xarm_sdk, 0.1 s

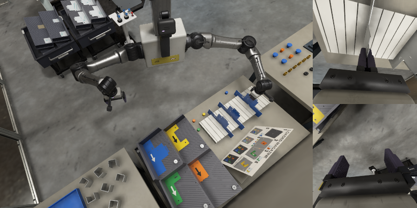R 420 -360 451, 0 0 -100, 0 -100 0, 94. L 429 616 145, 1 -2 -100, 42 -90 3, 1. Base. Camera 962 -119 1385, -45 0 -89, 15 98 -8
right.set_servo_cartesian([419.5, -360.5, 450.9, -180.0, 0.0, 0.0])
right.set_gripper_position(850)
left.set_servo_cartesian([429.1, 615.8, 144.6, 178.4, -0.1, 25.1])
left.set_gripper_position(12)
base.move(0.0, 0.0, 0.0)

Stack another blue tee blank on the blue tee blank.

right.set_servo_cartesian([419.6, -360.5, 451.0, -180.0, 0.0, 0.0])
left.set_servo_cartesian([429.2, 616.6, 177.6, 178.3, -0.1, 25.3])
left.set_gripper_position(0)
base.move(0.0, -0.1, 0.0)
